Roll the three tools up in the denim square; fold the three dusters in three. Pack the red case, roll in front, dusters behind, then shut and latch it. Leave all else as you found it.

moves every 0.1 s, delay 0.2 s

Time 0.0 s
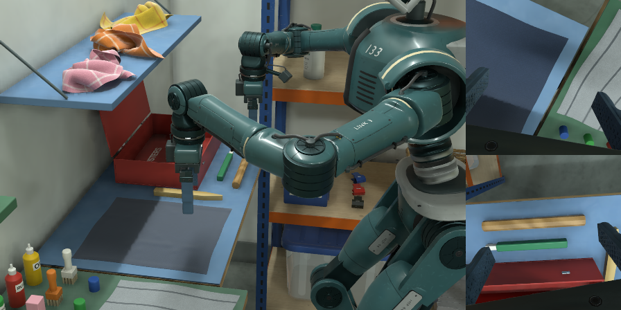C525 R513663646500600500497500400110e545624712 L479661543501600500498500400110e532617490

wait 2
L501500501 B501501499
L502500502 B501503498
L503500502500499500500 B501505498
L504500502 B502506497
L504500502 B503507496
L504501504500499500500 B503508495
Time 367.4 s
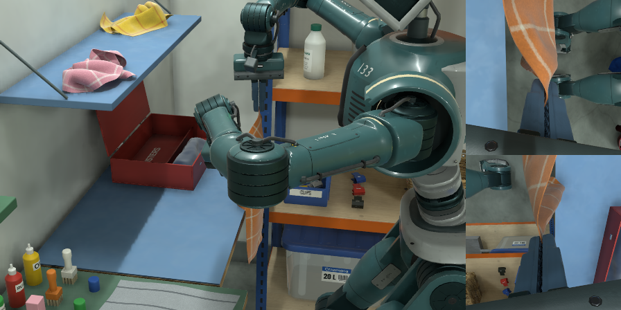C525 R515636603505600506400505501002e544577668 L509658550530590532591483462002e509604459

R499513498498509489500 L497473486484492500500
R499513498499509491500 L498474487485492500500e498476510
R500508499499505494500 L499484492491495500500
L500495498
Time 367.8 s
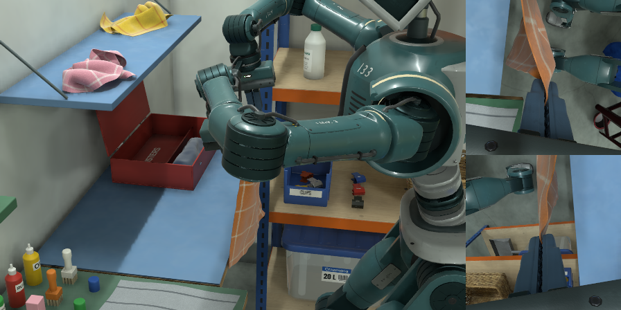C525 R515641603521598502403521515002e541582666 L507647544527595514595476478002e508595462

R500500500500500500500
L500500500500500500500
hold
hold
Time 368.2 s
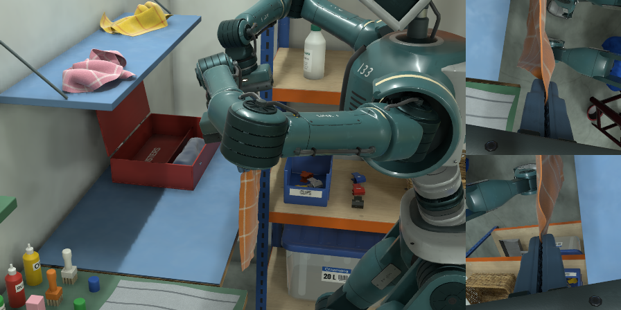C525 R515643603525597501405524517002e540583666 L507644542527596509595475482002e508591464

hold
hold
hold
hold
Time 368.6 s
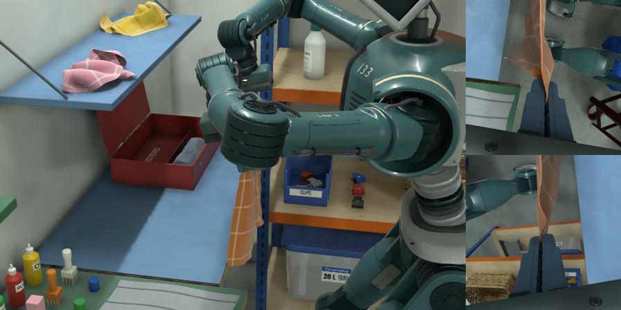C525 R515643603525597501405524517002e540583666 L507644542526596509595475482002e508591464

hold
hold
hold
hold
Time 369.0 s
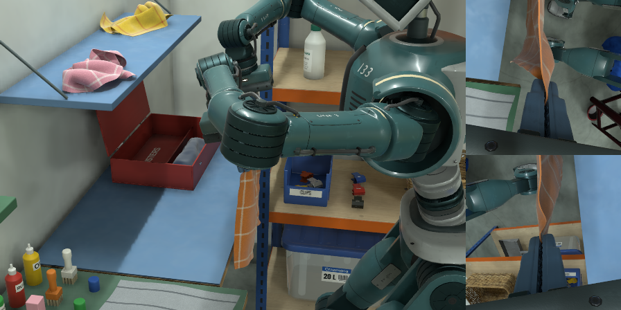C525 R515643603525597501404524517002e540583666 L507644543526596509595475482002e508591464

hold
hold
R500502500 L500502500
R498514501500500499500 L498514501
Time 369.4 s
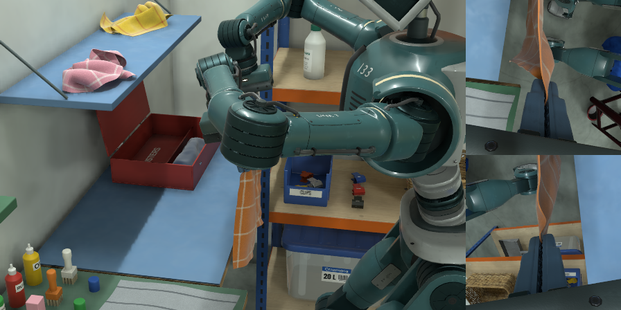C525 R515643603525597501404524517002e540583666 L507644542526596509595475482002e508591464

R496528501500500498500 L497526501499500499500
R494533501499500497500 L495531501498500498500
R492532502e494514498 L493530500498500498500
R491530502499501498500 L492528501499500498500
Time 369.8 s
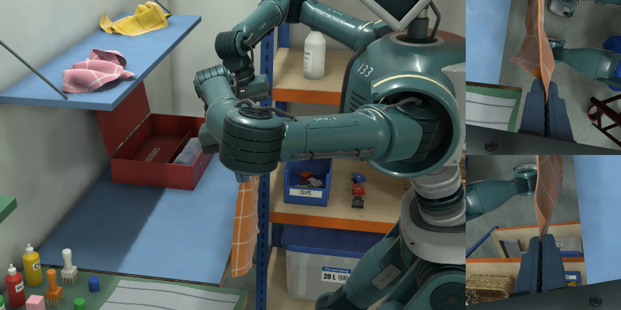C525 R514651603527596501405526517002e538587666 L506652543528596508595474483002e507594464

R491528502 L491528501499500498500
R489526502500500498500 L490526501498501498500
R488525502500500498500 L489524502e494506512
R487523503 L487522502e496506508
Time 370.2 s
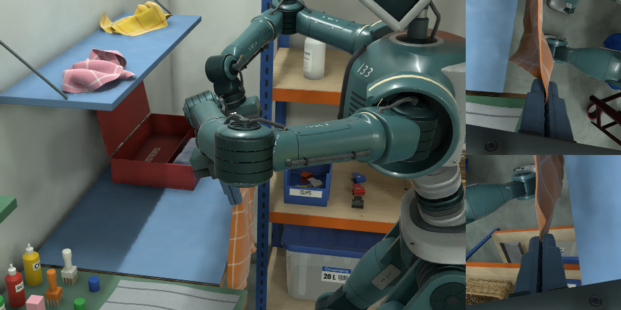C525 R510664604530595500406529518002e535594664 L503664543531595506594470483002e505600467

R485522503 L486521502500500500500
R482521503 L483521503
R480520503 L480520504
R479519504 L479519504
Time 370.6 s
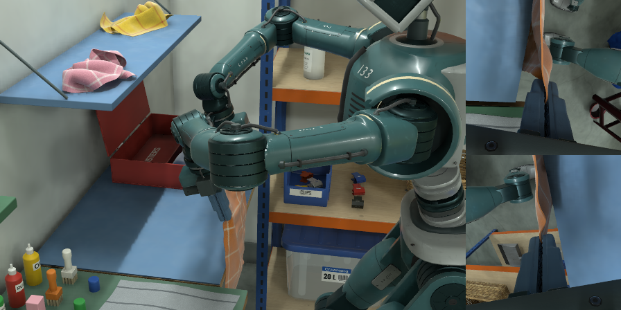C525 R503674605532595500407531518002e532600661 L497674544532594505593469483002e503604471

R477518504 L477518505
R476517505e491508486 L475517505
R475516505 L475515505
R475513504 L475513504
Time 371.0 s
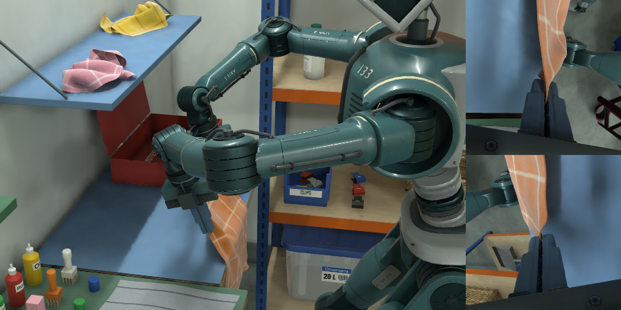C525 R493683607532595500407531518002e528606656 L487683546533594505593469483002e500609477

R476511504 L475511504
R476510504500500501500 L476510505500500501500
R475509505 L476509505500500502500
R475508505500500502500 L475508505
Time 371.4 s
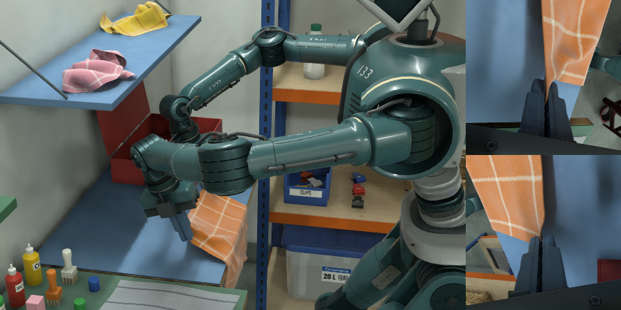C525 R483689609532595500407531518002e524610649 L476688548533594505593469482002e498613485

R474507504 L474507505500500502500
R473507505501500502500 L474507505
R473507505501500502500 L474507505500500502500
R477505504 L477505505
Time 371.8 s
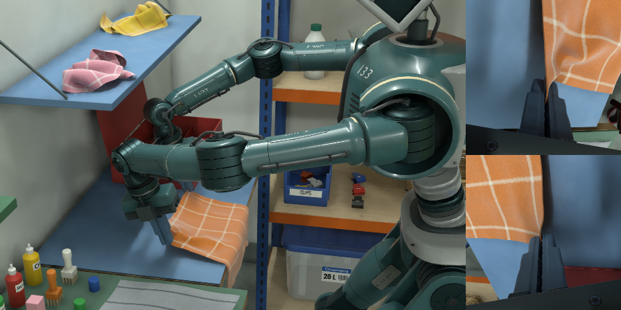C525 R471692611530595499406529518002e521615640 L465692550531595505594471482002e497617494

R481504503 L480503504500499502500
R486502503500500501500e500514452 L483502503
R494501501e502506471 L489502501500500501500
R498500501501500501500e501502490
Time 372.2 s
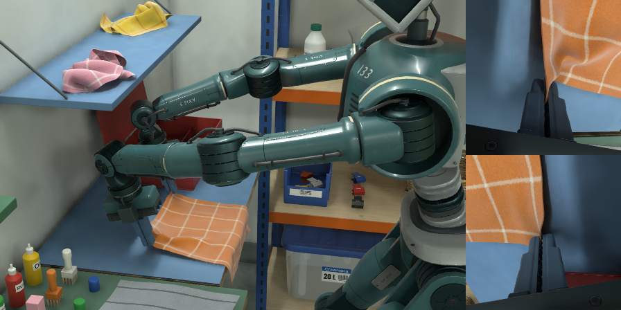C525 R462694612529596500406528518002e519621622 L455694552529596506595472483002e497620505

hold
hold
hold
hold
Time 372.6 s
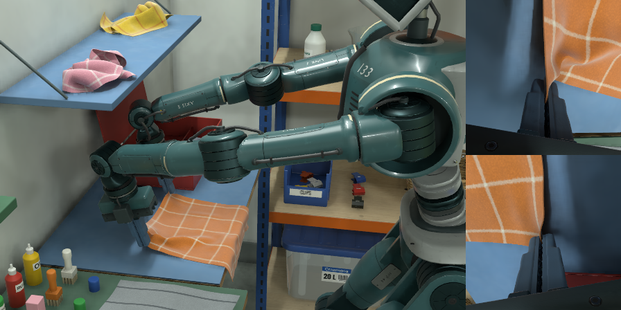C525 R461694613527596500405527518002e519623615 L453695552528596506595473483002e497620509

hold
hold
hold
hold
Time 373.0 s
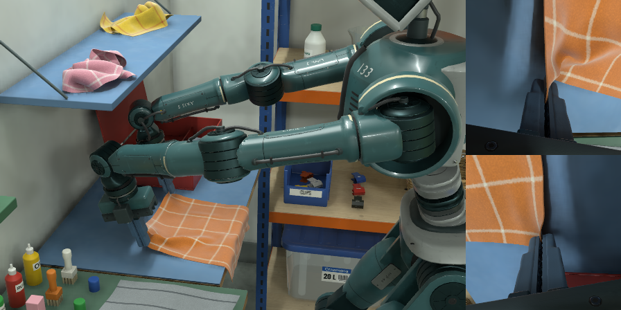C525 R461694613528596500405527518002e519623615 L453694552528596506595473483002e497620508

hold
hold
hold
R495500501501500504500 L498500500498500503500
R490500502501500508500 L495500500497501506500
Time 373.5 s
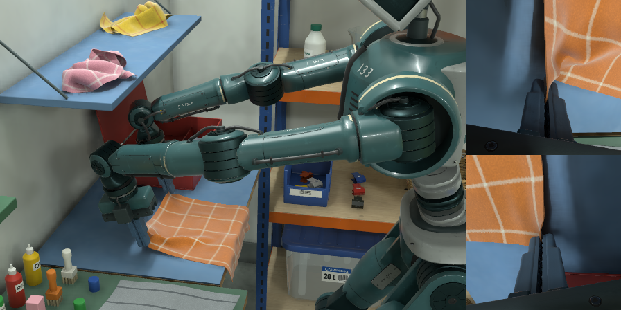C525 R461694613527596500405527518002e519623615 L453694552528596506595473483002e497620508

R489500504501500509500 L494499500496501508500
R489500503501500509500 L494499500496501508500
R489500502502500510500e502495520 L494500499496501508500
R489500503502500510500e501496517 L494500499496501507500
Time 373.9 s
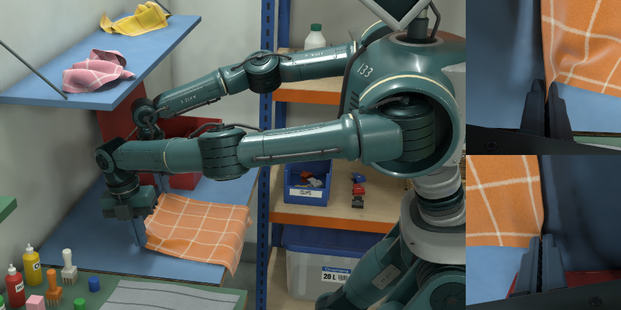C525 R457694614517599502403516518002e518619624 L451694552519598500597481483002e497619507

R489500503501500509500 L494499499495501507500
R489500503501500509500 L495499500496501507500
R494500502501500506500 L497500500498500505500
R498500500 L499500500499500502500
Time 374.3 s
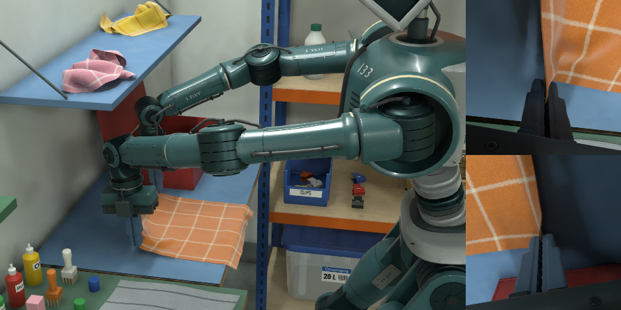C525 R452694615503600505402502518002e519617631 L449694552508599493598491482002e496616507

hold
hold
hold
hold
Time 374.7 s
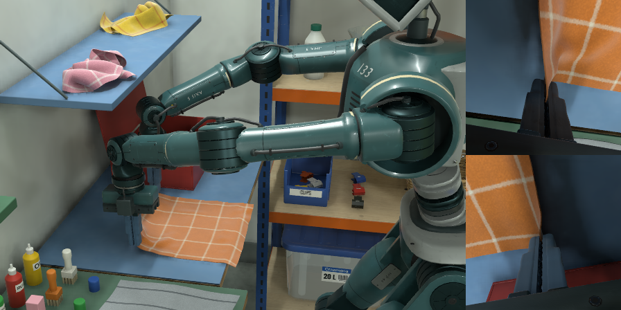C525 R451694615499600505402498518002e519616633 L448694552505600492598493482002e496615506

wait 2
R505488500501500503500 L502491499501500506500
R510478499502500507500 L505483499502500511500
R513478499502500508500 L508482498503500513500
R515486498501500507500 L510488498503500513500
R515493498501500508500 L510494498503500512500
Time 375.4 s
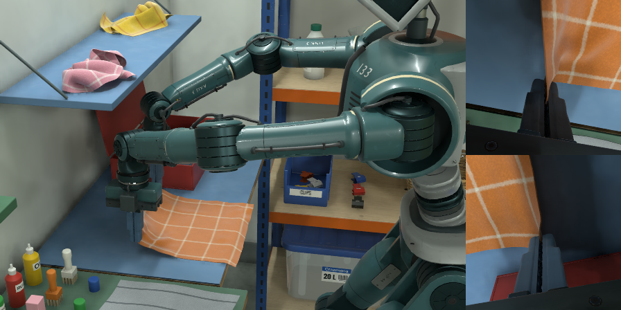C525 R453690615494600507402493518002e521610640 L449690551497600493598502482002e496611500

R516497497502500509500 L511497498502500510500e502488485
R517499497502500509500 L512499498502500510500e502489488
R518500497501500509500 L512500498502500510500
R518500497501500509500 L513500497502500509500
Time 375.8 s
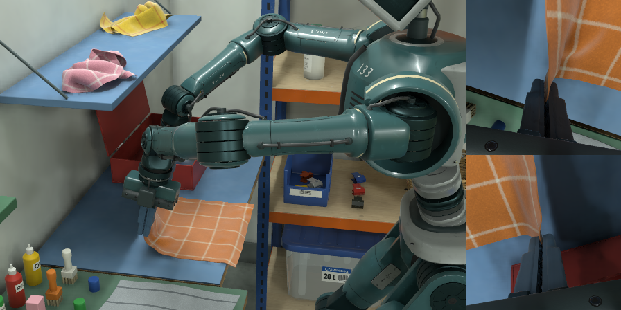C525 R461685614479597510404478517002e526600652 L454687550477597497596523482002e497603489

R518499496502500509500 L513499498502500509500
R519500496502500509500 L512499498502500510500
R519500497502500509500 L512500498502500510500
R518502497502500509500 L513502497501500509500
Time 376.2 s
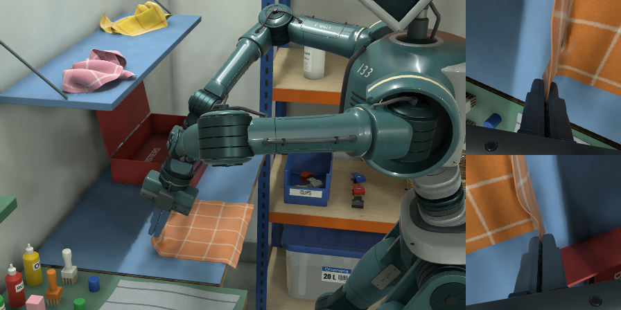C525 R468685612467594511408466517002e528598656 L459687550464593500592535483002e498602485

R517504497502500508500 L513504497501500509500
R518507497501500508500 L512506498502500509500
R518510497501500508500e500508501 L512508498502500509500
R517513497502500508500 L512511498501500509500
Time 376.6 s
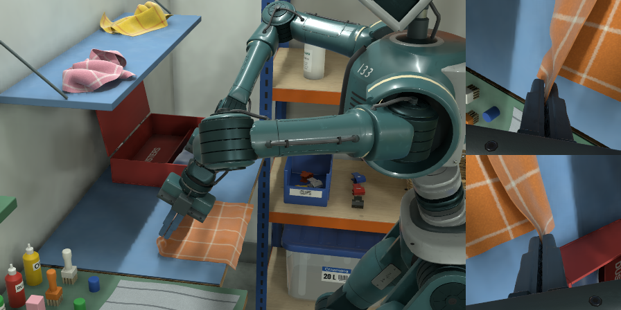C525 R476686611455588514413453515002e530597659 L465687549451587502586549484002e499603482

R517515496502500509500 L512514497501500509500
R517517496502500509500 L512515498502500509500
R516516497501500508500 L511514498502500508500
R510510498 L506508499501500505500
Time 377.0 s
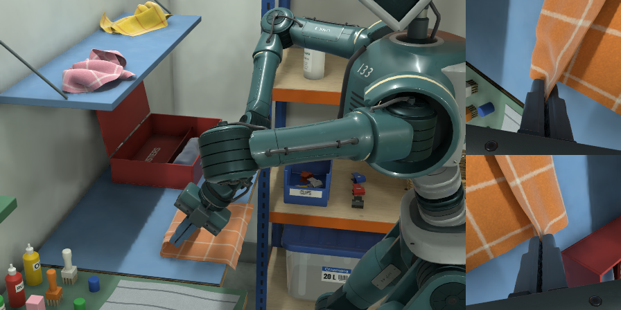C525 R484691609444581516420442514002e530602659 L470692548439579504578561485002e499608482

L502502500
hold
R500500500500500501500
hold
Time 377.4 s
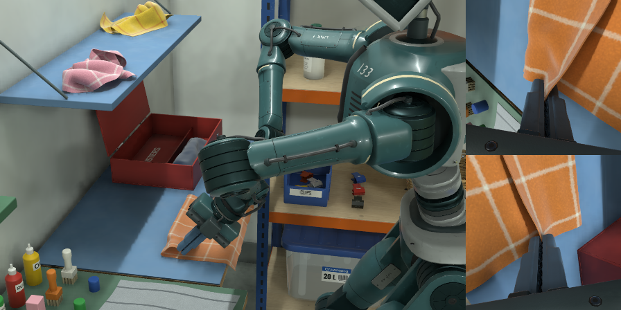C525 R488696609438577517424436514002e530608659 L473695547433574505573567487002e499613482

L499500500
Le499496501
hold
R500499500 L501500500
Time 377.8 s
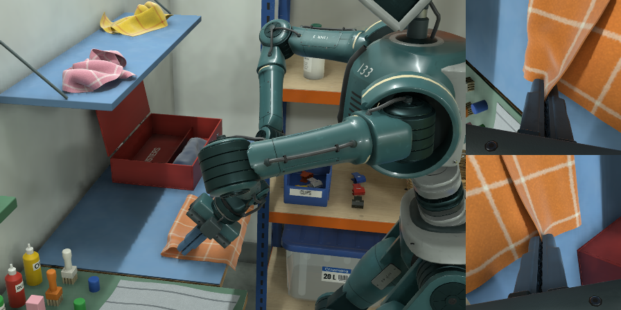C525 R488696609438576516425436514002e530609659 L473695547433574505573567487002e499613482

L501499500
R501499500500500500519 L502499500500500500519
R505497499500500501500 L506497499501501501500
R509494498500500502514 L511494498502502502513
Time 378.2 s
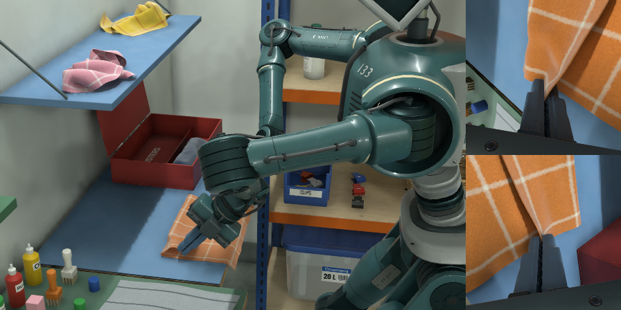C525 R488695609438576516425436514002e530608659 L473695547433574505573567487002e499612483

R512492498500499502500 L516493497502501502500
R514492498500499502507 L519493496502501502507
R515494497499499501500e501499500 L520494496502501500500
R515496497499499500505e501497502 L519496496501501499505
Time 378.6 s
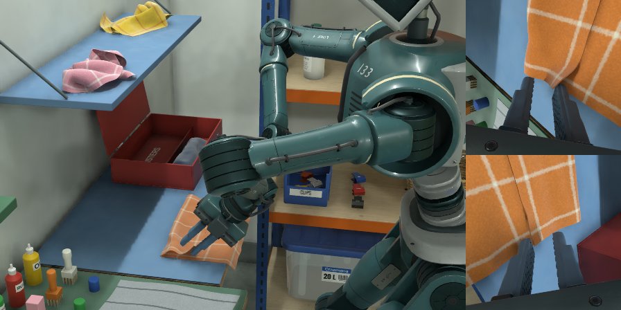C525 R492693608436575516426434513022e531608660 L478693546432573508571569487022e499612481

R514497498499499500500e502500503 L519497496500501498500
R515498498499499500506e501499503 L520498497500501498506
R515498498499499499500e502501502 L519498497501501498500
R515498497499499499511e502502503 L519499496501501498511
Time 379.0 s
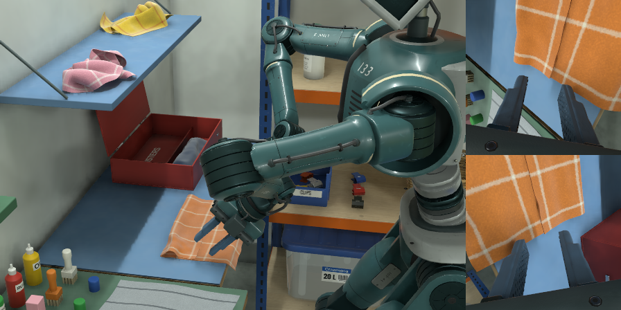C525 R498691607435575514426434513034e531608661 L486691545433573510572568487034e500613478

R518503496499500499500e500507500 L520503496e499503503
R519508496499500499514e498511497 L520508497500500499514e495498514
R518512496 L517511498500500499500e492492524
R514515498500500499507 L513514498500500499507e491488530
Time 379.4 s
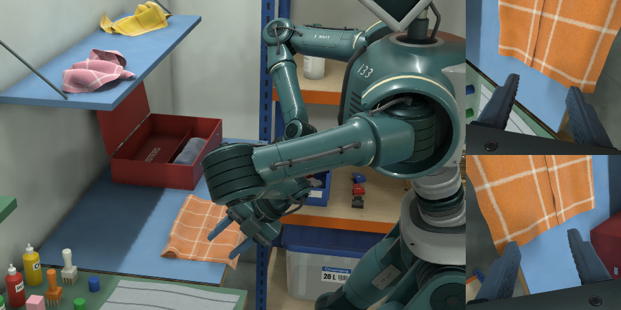C525 R505691606436576512425435513051e532609662 L495691543434575512573567487051e500614478

R508515499 L507515498e493488534
R502515500500500500504e492500488 L502516499499500499504e494491531
R500516500e485491478 L500516500e496495528
R499515500e484490475 L499516500e499501520
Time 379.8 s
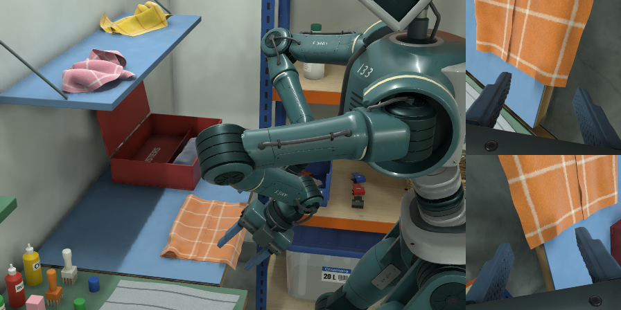C525 R511697604437576512425436513066e531615660 L501697542435575512574566487066e497610490

R499509500e491495484 L500509501
Re497497495 L501503501
hold
hold
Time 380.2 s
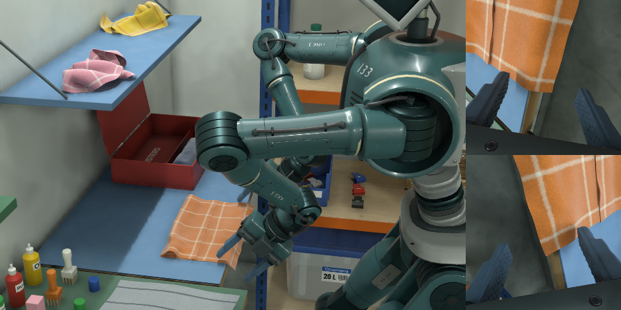C525 R511703604436576511425435514070e526612651 L501703542436576512574565486070e496609499

R500501500
hold
R495500502e502499504 L495500500
R487500503e506502510 L488500501
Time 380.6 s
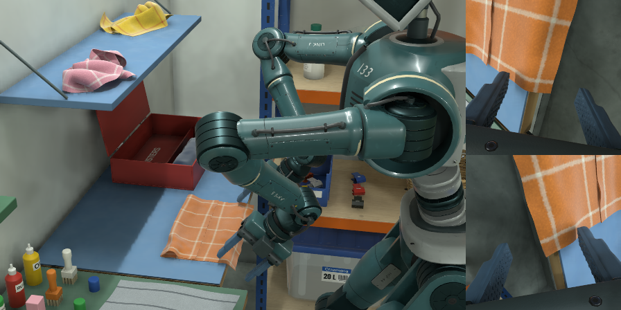C525 R511703604436576511425435514070e525612651 L501703542436576512575565486070e496609499

R483499504e509503515 L484499502e500496492
R484497504e510504516 L484498503e502500486
R489495502500500500492e509504514 L488496502500500501492e502503485
R496494500e507503510 L495495501e500502487
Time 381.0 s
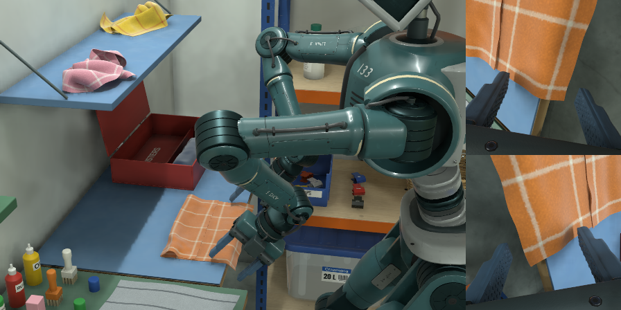C525 R506702606437576512425436514070e528612655 L496702543436576512575565486070e496608497

R499492500500500500487e504500506 L499493500500500500489e502499490
R501492500 L502491500e501499489
R502490500500500500492 L502489500500500500492e502500490
R503489500 L503488500e502500490
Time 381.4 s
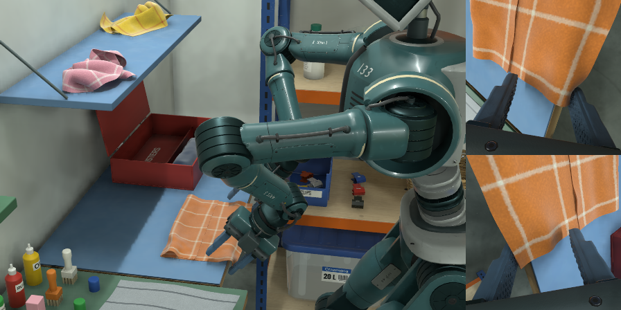C525 R504699606437577512425436514054e531613659 L494700543436576512574565486054e497609491

R502491499 L503490500
hold
R500500500
hold
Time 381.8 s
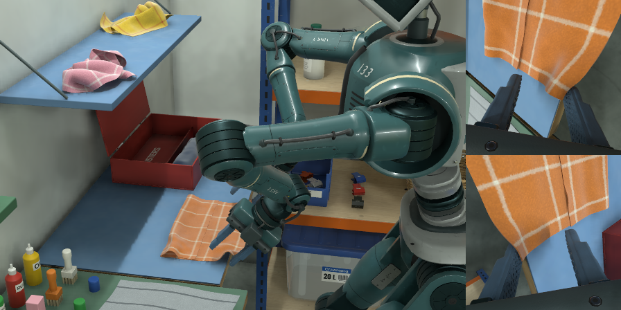C525 R505696606437577512425436514046e531611660 L495695543436576512574565486046e497608487

hold
R500500500500500500460 L500500500500500500460
R500500500500500500460 L500500500500500500460
R500500500500500500460 L500500500500500500460
R500500500500500500467 L500500500500500500462
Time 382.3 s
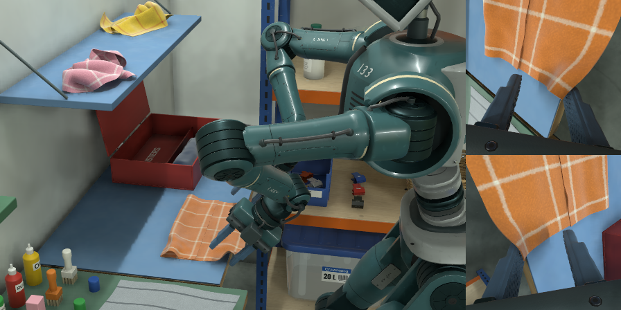C525 R505696606437577512425436514037e531611660 L495695543436576512574565486042e497608487

hold
hold
hold
hold
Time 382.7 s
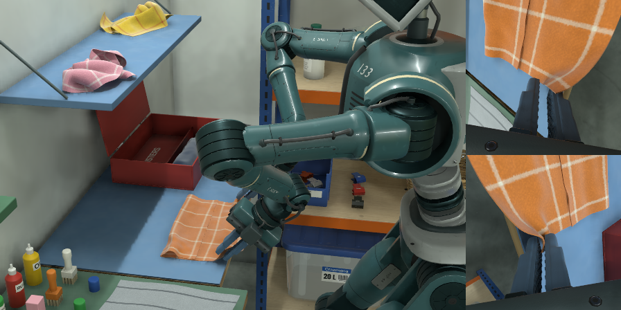C525 R505696606437577512425436514002e531611660 L495695543436576512574565486006e497608487

hold
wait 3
R498495501499500494500e506494509 L498495500499500494500e503494489
R495489502498500488500e510487515 L495490501498500488500e504488479
R494487502497500486500e509482512 L494488501497500486500e506486477
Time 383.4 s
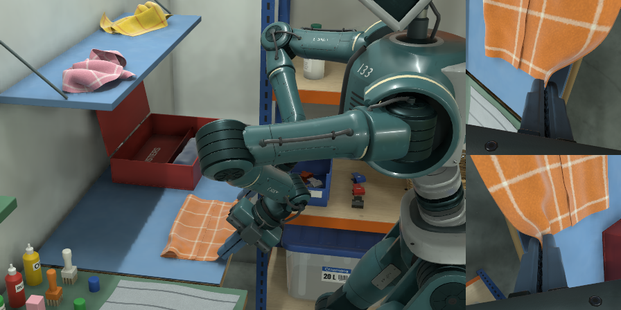C525 R505696606437577512425436514002e531611660 L495695543436576512574565486002e497608487

R494489502497500485500e506489506 L493489501497500486500e506488481
R493490503497500485500e504479504 L493490501498500486500e506487487
R491491503497500486500 L492491501498500486500e504484494
R491491502498500486500 L491492501497500486500e502483499
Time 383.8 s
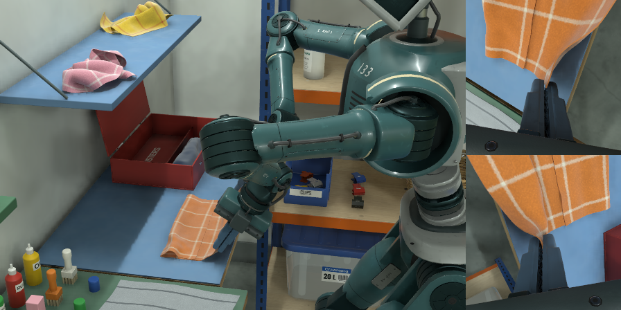C525 R502691607453588509413452516002e535604666 L492691544451587508586549484002e500603479

R490492502498500486500 L489492502497500486500
R488493503497500487500 L488492502497500486500
R487493503497500487500 L488493502497500486500
R487493503498500486500 L487494502497500486500
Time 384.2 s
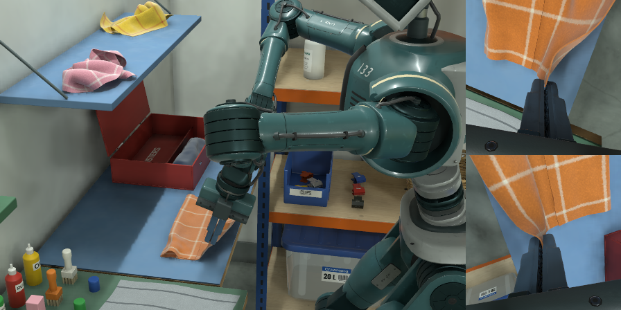C525 R498687608473596506405472517002e535596665 L488687544471596505594529483002e501596477

R487495503498500486500 L486495502497500486500
R486497503497500487500 L486496502498500486500
R486498502497500487500 L486497502497500486500
R486500503498500487500 L486500502497500486500
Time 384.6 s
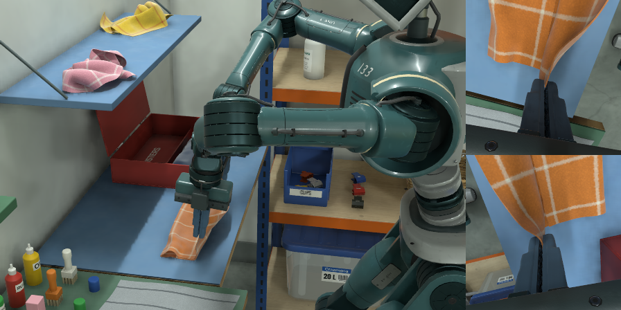C525 R492684609493600502402493518002e534595663 L482684545492600501598508482002e500594480

R486502503499500487500 L486503502497500487500
R485505503499500488500 L486506502497500488500
R485508503499500488500 L486507503498500488500
R485511503499499488500 L485510503498500487500
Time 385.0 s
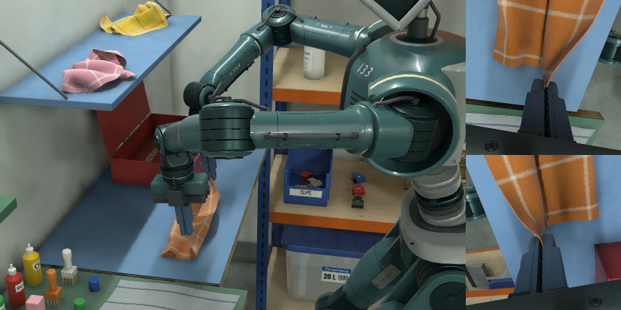C525 R485684610516599498403516518002e528601656 L476684546516599497597484482002e497601488

R485512502499499488500 L485512502497500488500
R485514503499500488500 L485514502497500489500
R485514503499500489500 L486514502497500489500
R490510501500500493500 L491510501498499493500
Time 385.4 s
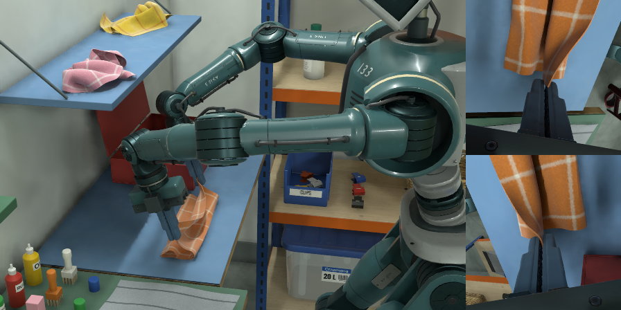C525 R479688611532595497407532516002e523609646 L470688547533594494593467483002e496608497

hold
L499500500500500500500
hold
L500500500
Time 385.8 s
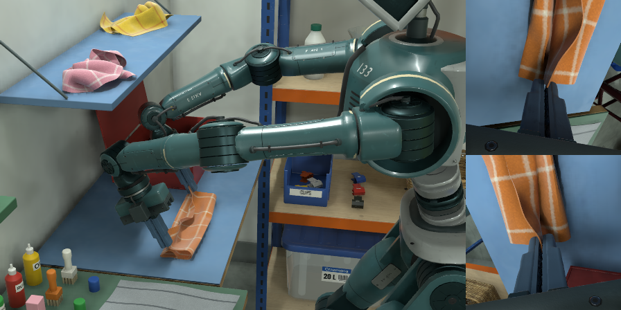C525 R475692612543590496411543516002e520617633 L466692548543590492588456484002e496615508

hold
hold
R502501500499500499500 L501501499500500499500
R504502500499500497500 L503502499500500497500
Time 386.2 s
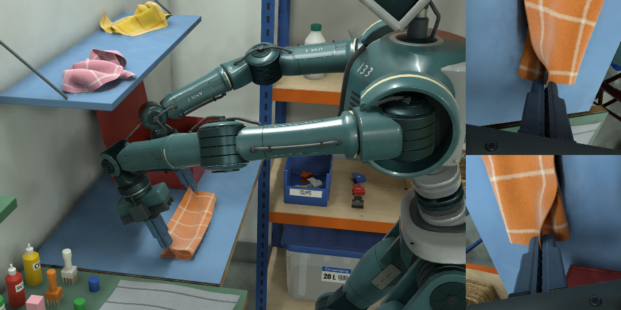C525 R475692612542591496411542516002e520617634 L466692548543590492588456484002e496616508

R505503500500500497500 L505503499499500497500
R504503499500500497500 L505504500499500497500
R504503499499500497500 L505504499499500497500
R504503499499500497500 L504503499500500497500
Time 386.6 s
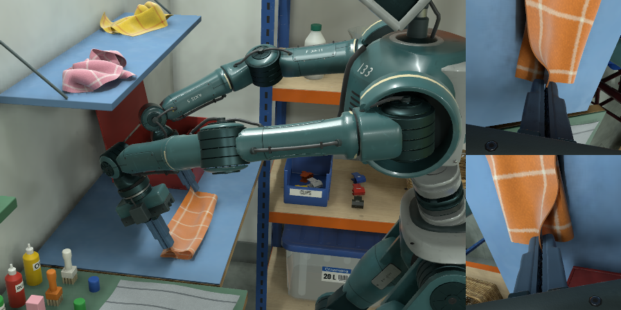C525 R477693612545589496412545516002e520618633 L467693548546589492587454484002e497617509

R503502499 L502501500500500498500
hold
hold
hold
